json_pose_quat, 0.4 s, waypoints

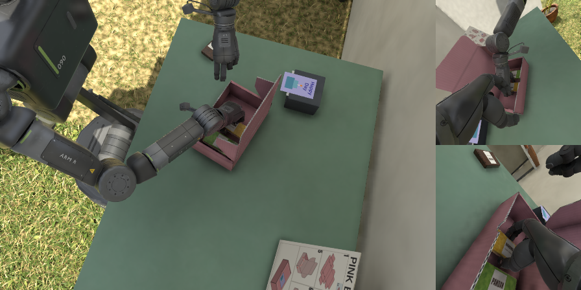R 481 91 22, 21 -6 -98, 26 97 0, 45, tips 16 15 125, 24 76 125, 6 75 125, -10 42 59, -21 41 53. L 401 203 171, 0 0 -100, -36 93 0, 58, tips 14 -10 124, 24 -83 125, 7 -83 125, -10 -40 66, -21 -39 59. Base. Camera 544 -383 1153, -7 32 -94, 96 29 3
{"right": {"position": [0.481, 0.091, 0.022], "rotation": [0.109, 0.131, 0.985, -0.015], "gripper": 0.045, "thumb": [0.016, 0.015, 0.125], "index": [0.024, 0.076, 0.125], "middle": [0.006, 0.075, 0.125], "ring": [-0.010, 0.042, 0.059], "little": [-0.021, 0.041, 0.053]}, "left": {"position": [0.401, 0.203, 0.171], "rotation": [0.000, 0.184, -0.983, 0.000], "gripper": 0.058, "thumb": [0.014, -0.010, 0.124], "index": [0.024, -0.083, 0.125], "middle": [0.007, -0.083, 0.125], "ring": [-0.010, -0.040, 0.066], "little": [-0.021, -0.039, 0.059]}, "base": [0.000, 0.000, 0.000]}

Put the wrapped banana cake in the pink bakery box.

{"right": {"gripper": 0.051, "thumb": [0.016, 0.012, 0.125], "index": [0.024, 0.078, 0.125], "middle": [0.006, 0.079, 0.125], "ring": [-0.010, 0.041, 0.059]}, "left": {"rotation": [-0.001, 0.184, -0.983, -0.001], "thumb": [0.015, -0.011, 0.124], "index": [0.023, -0.084, 0.125]}, "base": [0.000, 0.000, 0.001]}
